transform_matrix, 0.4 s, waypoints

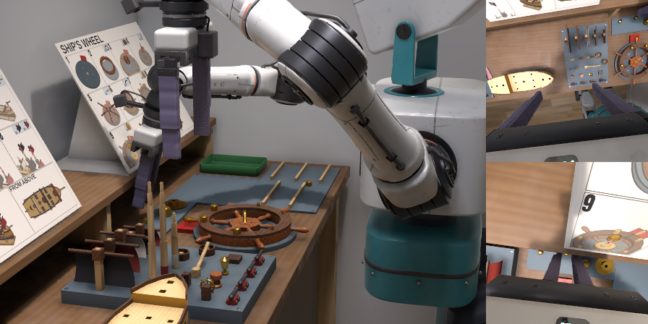R 612 -88 53, 24 0 -97, -1 -100 0, 24. L 380 290 289, 0 0 -100, 0 -100 0, 128. Base. Camera 1 1392 584, 25 -93 -27, -97 -26 -1
right matrix: 0.970 -0.011 0.242 0.612 -0.012 -1.000 0.001 -0.088 0.242 -0.004 -0.970 0.053; gripper: 0.024
left matrix: 1.000 0.001 0.000 0.380 0.001 -1.000 -0.001 0.290 0.000 0.001 -1.000 0.289; gripper: 0.128
base: 0.000 0.000 0.000

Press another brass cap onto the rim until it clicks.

right matrix: 0.970 -0.011 0.243 0.611 -0.012 -1.000 0.001 -0.089 0.243 -0.004 -0.970 0.044
left matrix: 1.000 0.002 0.000 0.380 0.002 -1.000 -0.001 0.290 0.000 0.001 -1.000 0.289
